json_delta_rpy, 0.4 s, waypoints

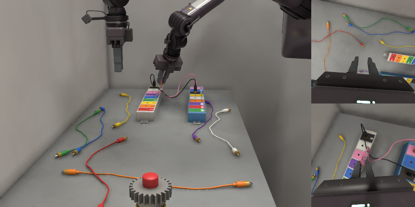R 645 -143 99, 44 -25 -86, -67 -73 -13, 13. L 568 315 240, 0 0 -100, 42 -91 0, 27. Base. Camera -12 1230 437, 43 -86 -28, -90 -44 -1

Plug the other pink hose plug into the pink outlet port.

{"right": {"position": {"x": 39.3, "y": -3.4, "z": -7.0}, "rotation": {"roll": -15.5, "pitch": -6.5, "yaw": 2.6}, "grip": 0.01}, "left": {"position": {"x": -0.3, "y": 0.2, "z": 0.0}, "rotation": {"roll": -0.1, "pitch": 0.0, "yaw": -0.3}}, "base": {"forward": -0.1, "left": 0.3, "turn_left": 0.0}}
